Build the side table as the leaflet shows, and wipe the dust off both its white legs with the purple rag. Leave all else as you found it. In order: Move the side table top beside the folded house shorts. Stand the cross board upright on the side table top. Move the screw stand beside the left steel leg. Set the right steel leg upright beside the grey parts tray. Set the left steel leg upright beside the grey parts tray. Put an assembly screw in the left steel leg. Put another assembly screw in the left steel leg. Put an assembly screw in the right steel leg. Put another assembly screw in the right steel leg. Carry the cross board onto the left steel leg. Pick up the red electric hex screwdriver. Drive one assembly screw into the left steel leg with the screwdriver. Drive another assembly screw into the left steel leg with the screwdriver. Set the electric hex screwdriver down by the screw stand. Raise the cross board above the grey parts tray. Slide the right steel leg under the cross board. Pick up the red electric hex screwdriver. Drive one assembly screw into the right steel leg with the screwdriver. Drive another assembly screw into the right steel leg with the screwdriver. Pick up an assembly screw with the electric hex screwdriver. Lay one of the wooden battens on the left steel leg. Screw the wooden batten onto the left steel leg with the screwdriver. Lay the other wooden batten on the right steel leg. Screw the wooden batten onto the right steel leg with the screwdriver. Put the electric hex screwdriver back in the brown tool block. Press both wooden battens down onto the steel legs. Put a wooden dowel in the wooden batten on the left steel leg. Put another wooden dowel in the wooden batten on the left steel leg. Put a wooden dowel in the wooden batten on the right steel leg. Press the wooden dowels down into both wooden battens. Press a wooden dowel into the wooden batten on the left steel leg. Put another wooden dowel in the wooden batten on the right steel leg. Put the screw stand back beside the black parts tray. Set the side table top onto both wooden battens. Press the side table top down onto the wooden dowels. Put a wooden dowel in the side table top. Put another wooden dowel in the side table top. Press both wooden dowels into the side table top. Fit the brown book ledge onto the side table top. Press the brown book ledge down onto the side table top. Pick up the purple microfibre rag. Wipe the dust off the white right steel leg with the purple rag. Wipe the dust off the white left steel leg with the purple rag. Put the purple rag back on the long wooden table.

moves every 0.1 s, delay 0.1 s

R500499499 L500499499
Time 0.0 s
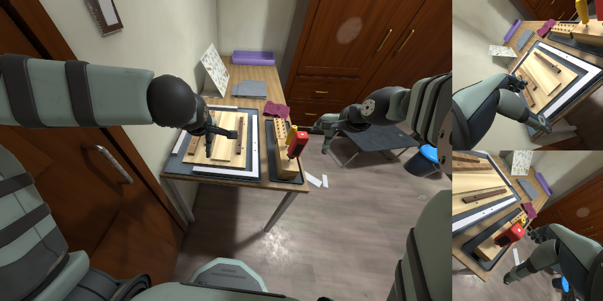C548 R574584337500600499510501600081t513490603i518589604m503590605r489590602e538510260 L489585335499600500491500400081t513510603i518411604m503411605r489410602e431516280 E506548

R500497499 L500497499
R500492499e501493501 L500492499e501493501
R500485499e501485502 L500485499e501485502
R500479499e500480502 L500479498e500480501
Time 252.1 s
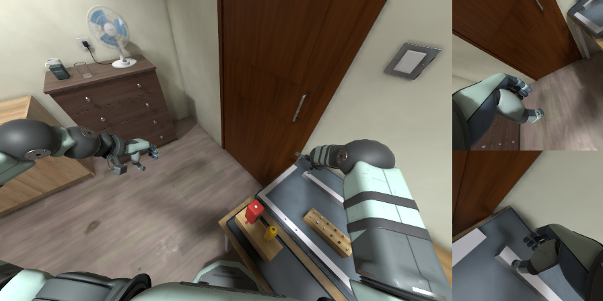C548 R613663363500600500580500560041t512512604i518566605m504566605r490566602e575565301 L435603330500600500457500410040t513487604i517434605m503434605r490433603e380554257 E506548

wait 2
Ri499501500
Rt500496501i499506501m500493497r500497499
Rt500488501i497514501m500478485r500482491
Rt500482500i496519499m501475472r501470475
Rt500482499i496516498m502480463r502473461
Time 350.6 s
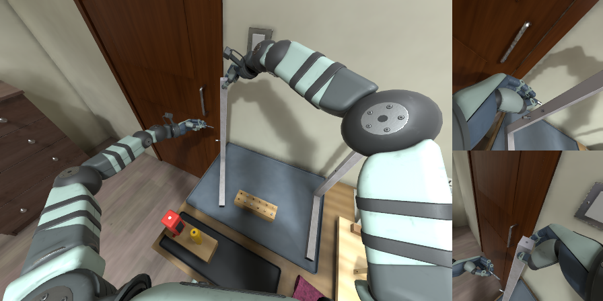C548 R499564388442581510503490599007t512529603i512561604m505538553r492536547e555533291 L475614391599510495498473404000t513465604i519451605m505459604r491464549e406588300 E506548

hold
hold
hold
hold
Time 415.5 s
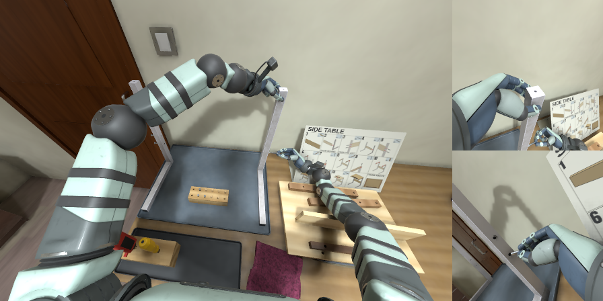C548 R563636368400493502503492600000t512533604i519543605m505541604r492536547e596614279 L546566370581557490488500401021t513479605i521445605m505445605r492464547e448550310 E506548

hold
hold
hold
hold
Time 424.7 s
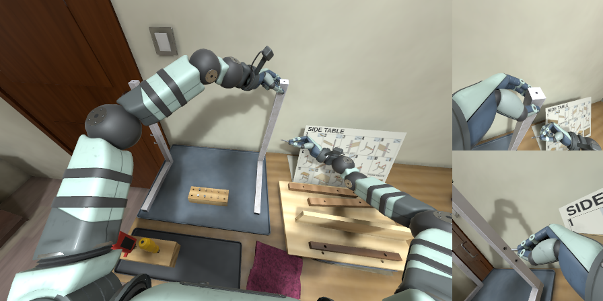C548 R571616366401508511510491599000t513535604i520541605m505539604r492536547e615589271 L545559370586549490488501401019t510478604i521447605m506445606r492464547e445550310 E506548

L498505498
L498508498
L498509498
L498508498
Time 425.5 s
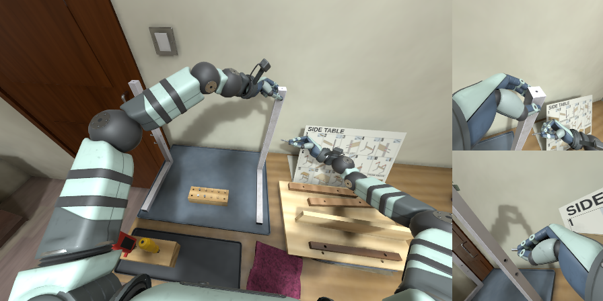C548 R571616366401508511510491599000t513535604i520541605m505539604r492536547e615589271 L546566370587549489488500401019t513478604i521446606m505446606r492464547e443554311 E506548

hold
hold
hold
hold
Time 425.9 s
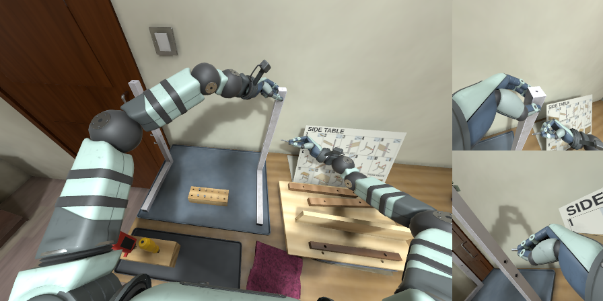C548 R571616366401508511510491599000t513535604i520541605m505539604r492536547e615589271 L545566370587549489488500401019t513478604i521446606m505446606r492464547e443554311 E506548

hold
Lt510452468i495529485
hold
hold
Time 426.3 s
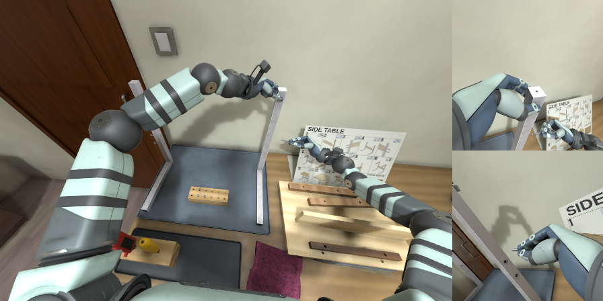C548 R571616366401508511510491599000t513535604i520541605m505539604r492536547e615589271 L545566370587549489488500401019t513478604i520446606m505446606r492464547e443554311 E506548

hold
hold
hold
hold
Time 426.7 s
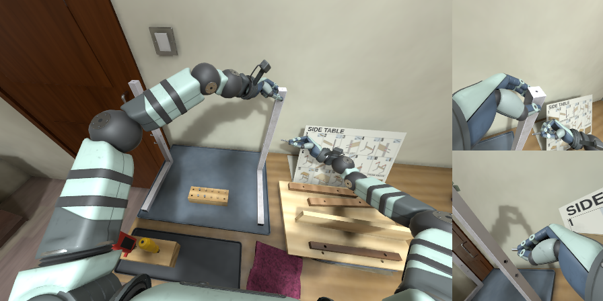C548 R571616366401508511510491599000t513535604i520541605m505539604r492536547e615589271 L546566370587549490488500401019t513478604i520446606m505446605r492464547e443554311 E506548

hold
hold
hold
hold
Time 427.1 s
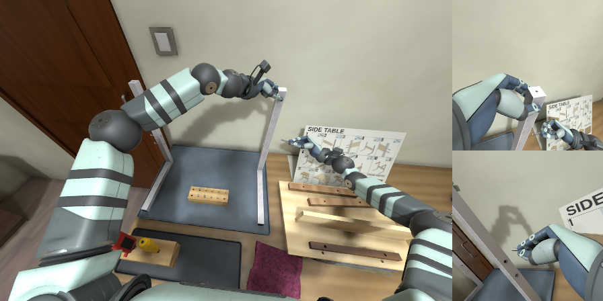C548 R571616366401508511510491599000t513535604i520541605m505539604r492536547e615589271 L545566370587549490488500401019t513478604i520446606m505446605r492464547e443554311 E506548

hold
hold
hold
hold
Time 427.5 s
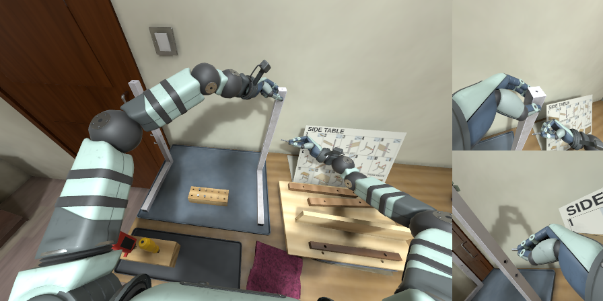C548 R571616366401508511510491599000t513535604i520541605m505539604r492536547e615589271 L545566370587549490488500401019t513478604i520446606m505446605r492464547e443554311 E506548

hold
hold
hold
hold
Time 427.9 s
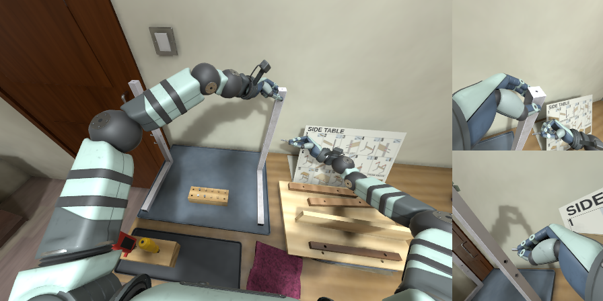C548 R571616366401508511510491599000t513535604i520541605m505539604r492536547e615589271 L545566370587549490488500401019t513478604i520446606m505446605r492464547e443554311 E506548

hold
hold
hold
Ri499495498m500497499
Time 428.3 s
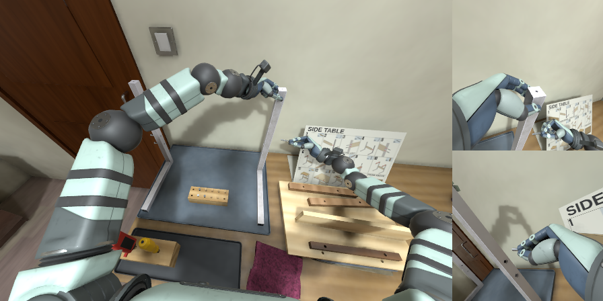C548 R571616366401508511510491599000t513535604i520541605m505539604r492536547e615589271 L545566370587549490488500401019t513478604i520446606m505446605r492464547e443554311 E506548

hold
hold
Rt500506498
hold
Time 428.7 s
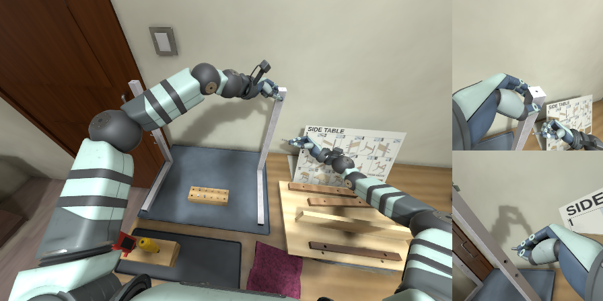C548 R571616366401508511510491599000t514535604i520539605m505539605r492536547e615589271 L545566370587549490488500401019t513478604i520446606m505446605r492464547e443554311 E506548

hold
hold
hold
hold
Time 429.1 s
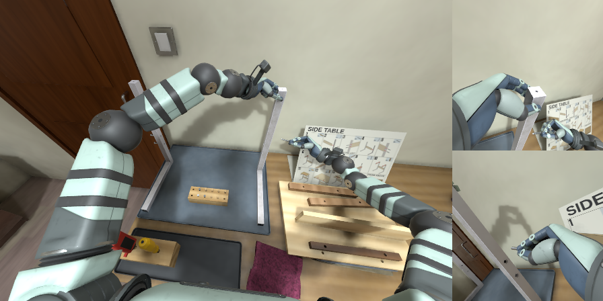C548 R571616366401508511510491599000t514535604i520539605m505539605r492536547e615589271 L545566370587549490488500401019t513478604i520446606m505446605r492464547e443554311 E506548

hold
hold
hold
R492504499500496497500
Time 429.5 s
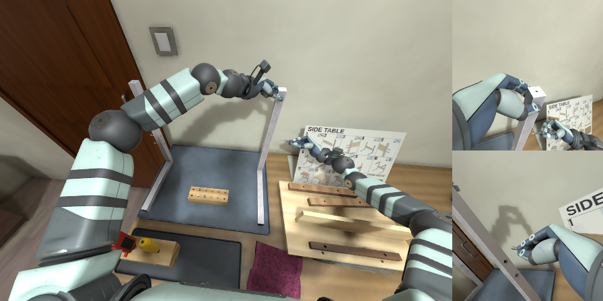C548 R571616366401508511510491599000t514535604i520539605m505539605r492536547e615589271 L545566370587549490488500401019t513478604i520446606m505446605r492464547e443554311 E506548

R486509500500492494500
R483510501499490492500
R484509500499490492500
R485505500500493495500
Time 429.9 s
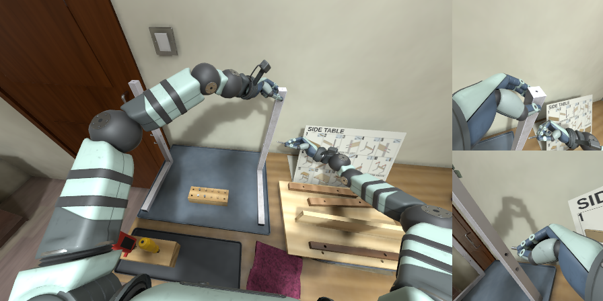C548 R566620366401515501500492600000t514535604i520539605m505539605r492536547e612589275 L545566370587549490488500401019t513478604i520446606m505446605r492464547e443554311 E506548

R487502500
hold
hold
hold
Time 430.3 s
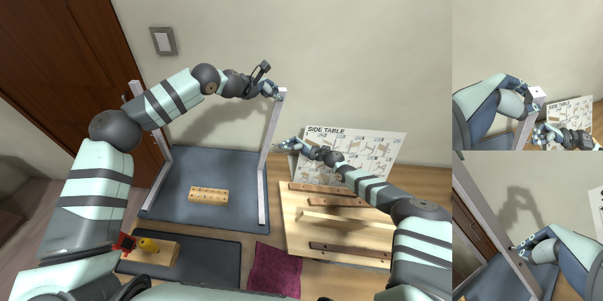C548 R562622367402519495493492599000t514535604i520539605m505539605r492536547e609589278 L546566370587549490488500401019t513478604i520446606m505446605r492464547e443554311 E506548

hold
hold
hold
hold
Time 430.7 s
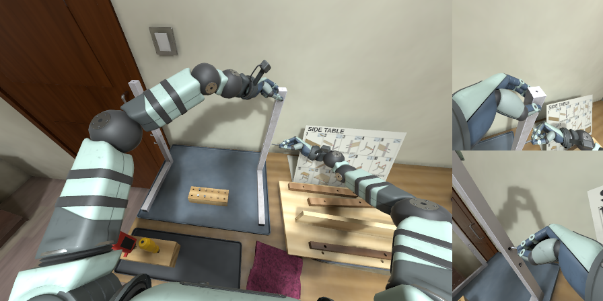C548 R562622367402519495493492599000t514535604i520539605m505539605r492536547e609589278 L546566370587549490488500401019t513478604i520446606m505446605r492464547e443554311 E506548

hold
R498499498
hold
hold
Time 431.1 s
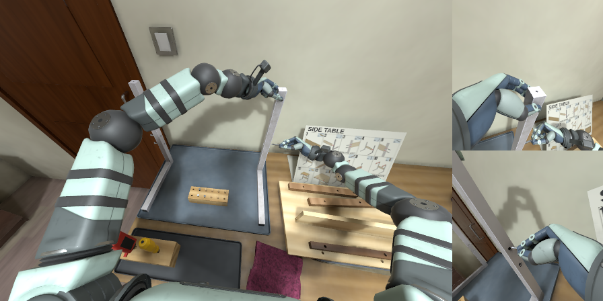C548 R562622366402519495493492599000t514535604i520539605m505539605r492536547e609589278 L546566370587549490488500401019t513478604i520446606m505446605r492464547e443554311 E506548

hold
hold
hold
hold
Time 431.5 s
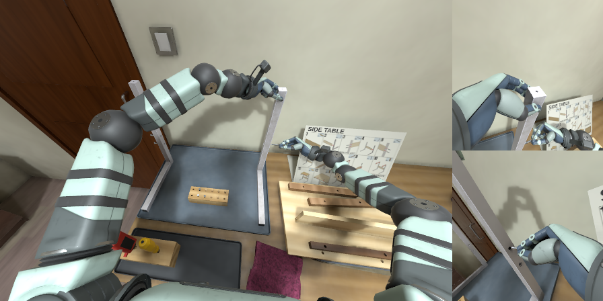C548 R562622366402519495493492599000t514535604i520539605m505539605r492536547e609589278 L546566370587549490488500401019t513478604i520446606m505446605r492464547e443554311 E506548

hold
hold
hold
hold
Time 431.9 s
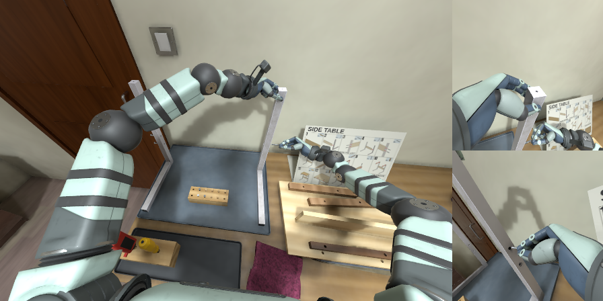C548 R562622366402519495493492599000t514535604i520539605m505539605r492536547e609589278 L546566370587549490488500401019t513478604i520446606m505446605r492464547e443554311 E506548

hold
hold
hold
hold
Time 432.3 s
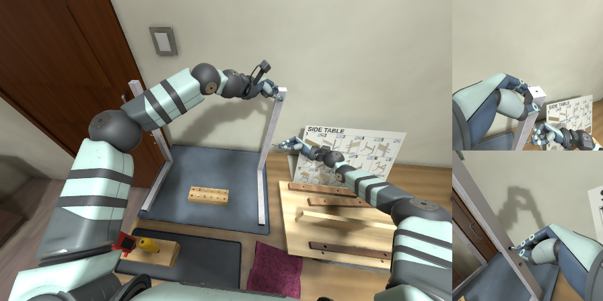C548 R562622366402519495493492599000t514535604i520539605m505539605r492536547e609589278 L546566370587549490488500401019t513478604i520446606m505446605r492464547e443554311 E506548

hold
hold
hold
hold
